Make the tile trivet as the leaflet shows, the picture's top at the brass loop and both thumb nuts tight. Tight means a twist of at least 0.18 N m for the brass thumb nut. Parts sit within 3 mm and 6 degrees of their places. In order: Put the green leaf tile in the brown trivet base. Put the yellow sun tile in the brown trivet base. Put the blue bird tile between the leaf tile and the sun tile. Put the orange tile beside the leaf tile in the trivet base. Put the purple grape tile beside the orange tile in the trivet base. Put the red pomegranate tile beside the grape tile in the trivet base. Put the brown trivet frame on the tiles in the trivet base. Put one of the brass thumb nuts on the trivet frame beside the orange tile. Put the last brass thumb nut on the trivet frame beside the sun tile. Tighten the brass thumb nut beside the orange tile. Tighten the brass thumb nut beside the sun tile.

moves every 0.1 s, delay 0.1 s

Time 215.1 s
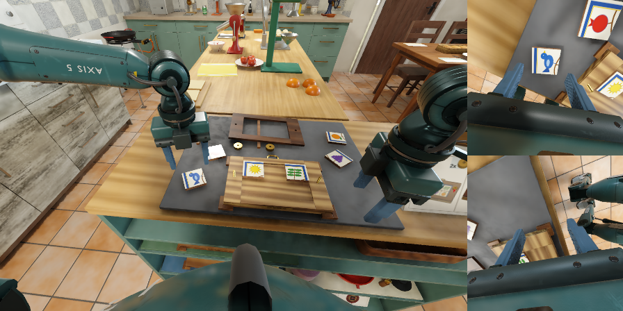C543 R562580304500600500477500403069e625526263 L469586333500600500595500530069e402512303

L500514500500493500500
L500506500
hold
hold
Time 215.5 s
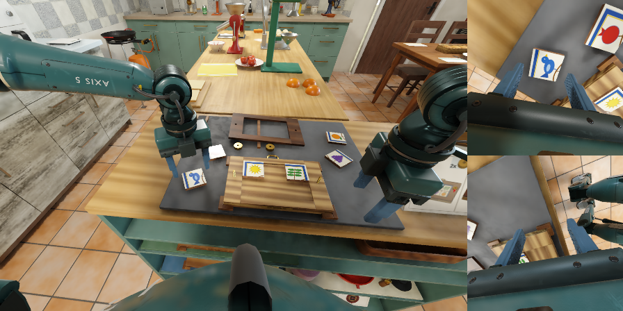C543 R562580304500600500477500403069e625526263 L469589332500600500593500536069e403514304

L500500500
hold
L500501500
L500504500
L501509499
L501515499
L501518500
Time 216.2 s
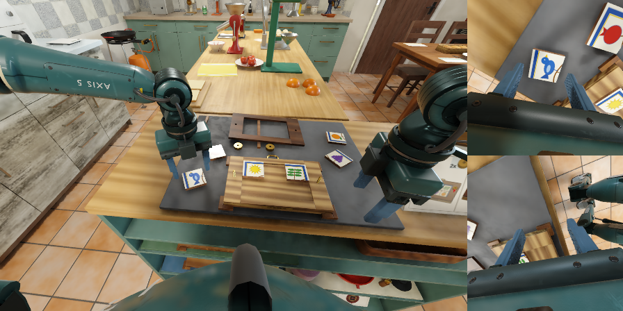C543 R562580304500600500477500403069e625526263 L469592332500600500593500536069e403515305

L500515500
L500509500500500500479
hold
hold
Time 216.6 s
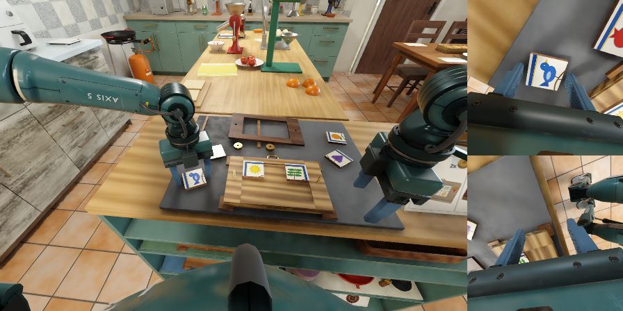C543 R562580304500600500477500403069e625526263 L469598332500600500594500535060e404517306

hold
R500500501 L500499500
R502500506 L500493500
R504500514 L501485500500501500490
